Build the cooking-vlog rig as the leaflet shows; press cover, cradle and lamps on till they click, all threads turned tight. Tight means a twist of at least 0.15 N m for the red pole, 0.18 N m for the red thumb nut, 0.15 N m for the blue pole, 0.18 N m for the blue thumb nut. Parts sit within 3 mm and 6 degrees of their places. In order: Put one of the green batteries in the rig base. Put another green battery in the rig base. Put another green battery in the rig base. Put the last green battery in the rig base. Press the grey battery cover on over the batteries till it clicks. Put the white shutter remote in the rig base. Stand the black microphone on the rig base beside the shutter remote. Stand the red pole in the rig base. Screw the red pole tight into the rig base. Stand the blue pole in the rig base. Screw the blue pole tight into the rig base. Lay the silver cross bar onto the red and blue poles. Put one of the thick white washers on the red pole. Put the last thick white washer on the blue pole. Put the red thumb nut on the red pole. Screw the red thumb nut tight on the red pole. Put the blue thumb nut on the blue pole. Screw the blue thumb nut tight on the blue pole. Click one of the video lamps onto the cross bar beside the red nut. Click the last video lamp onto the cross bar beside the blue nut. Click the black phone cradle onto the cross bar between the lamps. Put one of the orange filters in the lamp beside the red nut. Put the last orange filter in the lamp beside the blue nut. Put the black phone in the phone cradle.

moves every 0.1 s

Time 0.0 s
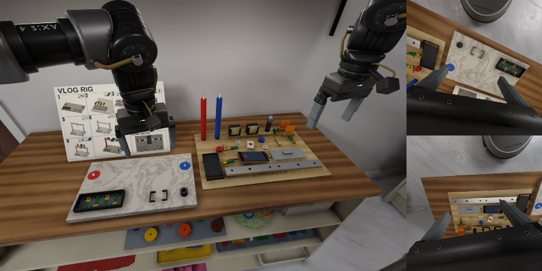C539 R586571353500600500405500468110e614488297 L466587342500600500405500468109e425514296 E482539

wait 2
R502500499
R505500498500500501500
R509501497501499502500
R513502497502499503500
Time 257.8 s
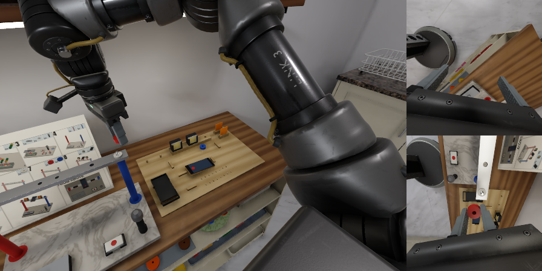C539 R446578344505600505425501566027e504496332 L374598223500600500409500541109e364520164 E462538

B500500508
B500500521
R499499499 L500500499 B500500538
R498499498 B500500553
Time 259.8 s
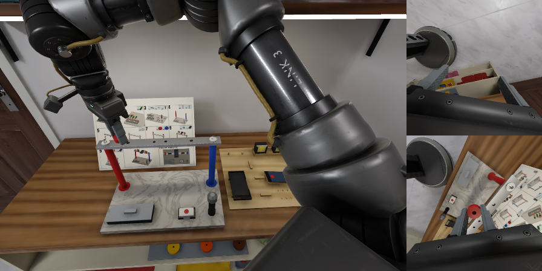C539 R446578344505600505424501565027e504496332 L374598223500600500409500541109e364520164 E462538

R485507511499495501500
R474513518498492501500
R466516522497489502500
R462517525497488503500
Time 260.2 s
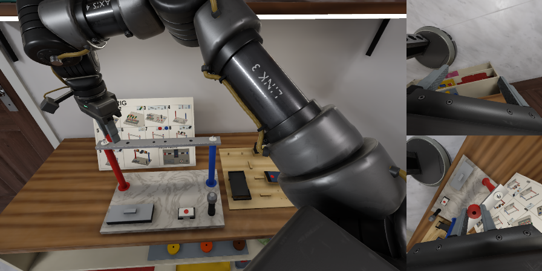C539 R436582350503600502417501556027e496501330 L374598223500600500409500541109e364520164 E462538

R463517526498488503500
R469514522499490502500
R476511516499492502500
R486506509
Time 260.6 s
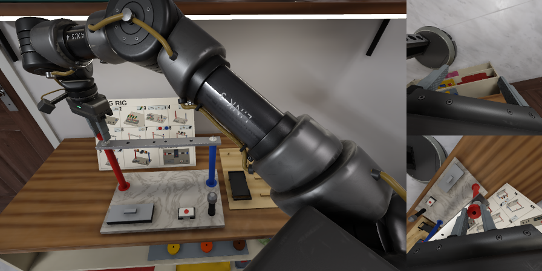C539 R424587358500600500411500546027e483512325 L374598223500600500409500541109e364520164 E462538

R495502504500498501500
hold
hold
hold
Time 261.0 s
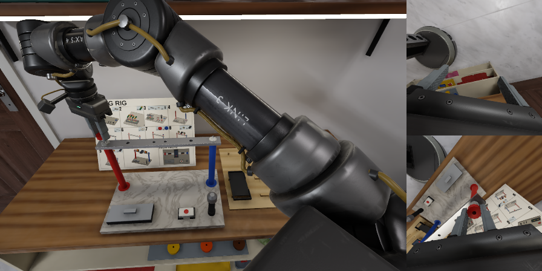C539 R424588358500600500411500545027e482513325 L374598223500600500409500541109e364520164 E462538

hold
R501501500
R501502501
R501504501
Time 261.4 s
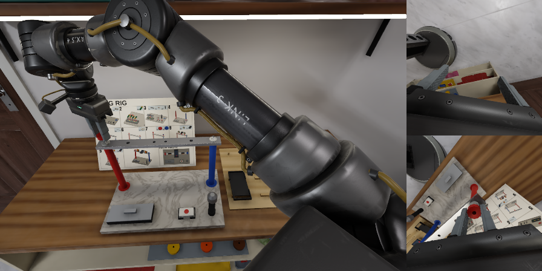C539 R424588359500600500411500545027e482513325 L374598223500600500409500541109e364520164 E462538

R501506500
R501506500
R500506500
R500505500
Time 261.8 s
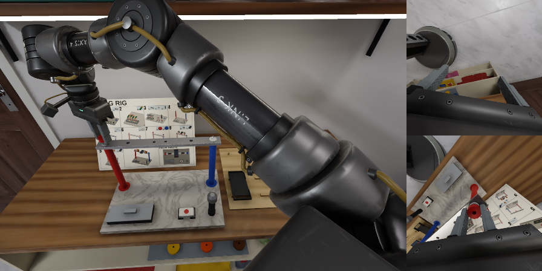C539 R424591359500600500411500545027e483514326 L374598223500600500409500541109e364520164 E462538

R500505500
hold
hold
R500501500500514500507
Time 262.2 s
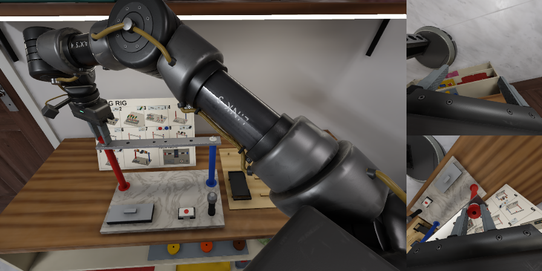C539 R424591359500600500411500545027e483515327 L374598223500600500409500541109e364520164 E462538

R500500500500530500500
R500500500500547500500
R501500500500555500500
R501500500500561500500e496508501
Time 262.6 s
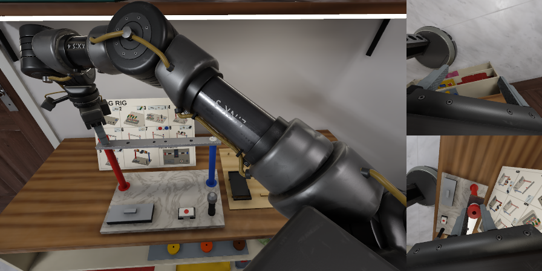C539 R424591359500600500453500588027e481518327 L374598223500600500409500541109e364520164 E462538

R501500500500562500500e499503500
R501500500500562500500e500500500
R501500500500562500500e498501499
R500500500500562500500e500500500
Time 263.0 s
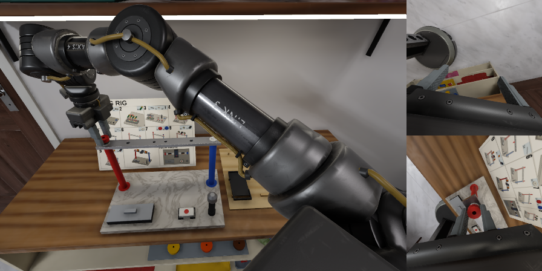C539 R424591359500600500533500595027e480519327 L374598223500600500409500541109e364520164 E462538

R501500499500563500500e500500500
R501500499500562500500e500500500
R501500500500563500500e500499500
R501500500500563500500e500499500
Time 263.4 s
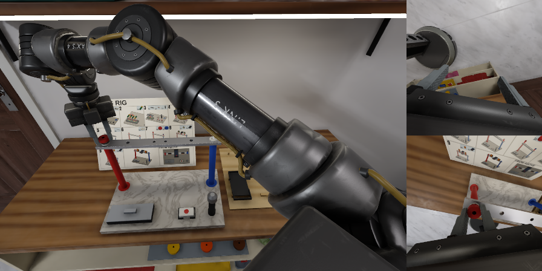C539 R424591359500600500591500540027e481519327 L374598223500600500409500541109e364520164 E462538

R501500500500563500500e500499501
R501500500500562500500e499500500
R501500500500562500500e499500500
R501500500500563500500e500500500
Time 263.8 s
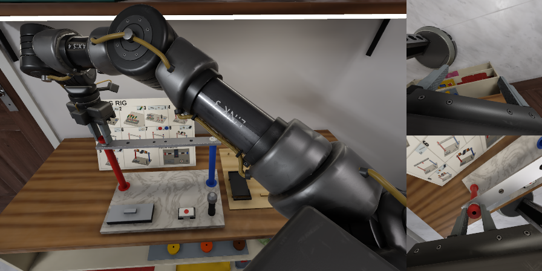C539 R424591359500600500592500461027e481519327 L374598223500600500409500541109e364520164 E462538

R501500500500563500500e499500500
R501500499500563500500e500500501
R501500499500562500500e501499501
R501500499500562500500e500499500
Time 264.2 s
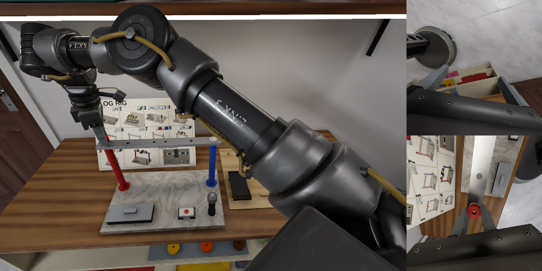C539 R424591359500600500533500406027e481519328 L374598223500600500409500541109e364520164 E462538

R501500500499561500500e500499500
R501500500499562500500e500500500
R501500499500561500500e500500500
R501500499500554500500e499501500
